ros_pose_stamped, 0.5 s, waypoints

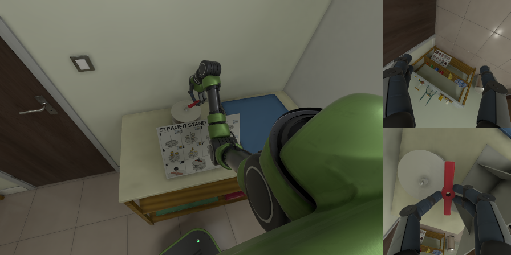R 649 -429 252, 0 0 -100, -98 -21 0, 18, tips 0 -17 145, 12 18 146, -12 16 146. L 531 586 168, 49 30 -81, -87 19 -46, 126, tips 0 75 145, 12 -74 147, -12 -74 147. Base. Head -33 51. Camera 99 -36 869, 52 -34 -78, -54 -84 0
right_pose: {position: {x: 0.6489, y: -0.4286, z: 0.2522}, orientation: {x: 0.777, y: -0.629, z: 0.000, w: 0.003}}
right_gripper: {position: 0.0176}
right_thumb: {thumb_x: 0.0000, thumb_y: -0.0172, thumb_z: 0.1446}
right_index: {index_x: 0.0115, index_y: 0.0184, index_z: 0.1464}
right_middle: {middle_x: -0.0115, middle_y: 0.0165, middle_z: 0.1459}
left_pose: {position: {x: 0.5307, y: 0.5857, z: 0.1676}, orientation: {x: -0.635, y: 0.710, z: -0.055, w: 0.300}}
left_gripper: {position: 0.1261}
left_thumb: {thumb_x: 0.0000, thumb_y: 0.0752, thumb_z: 0.1454}
left_index: {index_x: 0.0115, index_y: -0.0741, index_z: 0.1465}
left_middle: {middle_x: -0.0115, middle_y: -0.0741, middle_z: 0.1465}
base: {forward: 0.0000, left: 0.0000, turn_left: 0.000}
head: {pan: -0.576, tilt: 0.898}

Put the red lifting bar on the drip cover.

right_pose: {position: {x: 0.6486, y: -0.4317, z: 0.2514}, orientation: {x: 0.777, y: -0.629, z: -0.001, w: 0.002}}
right_gripper: {position: 0.0027}
right_thumb: {thumb_x: 0.0000, thumb_y: -0.0091, thumb_z: 0.1417}
right_index: {index_x: 0.0115, index_y: 0.0095, index_z: 0.1435}
right_middle: {middle_x: -0.0115, middle_y: 0.0103, middle_z: 0.1439}
left_pose: {position: {x: 0.5303, y: 0.5828, z: 0.1694}, orientation: {x: -0.634, y: 0.710, z: -0.054, w: 0.301}}
base: {forward: 0.0014, left: 0.0172, turn_left: 0.000}
head: {pan: -0.579, tilt: 0.898}
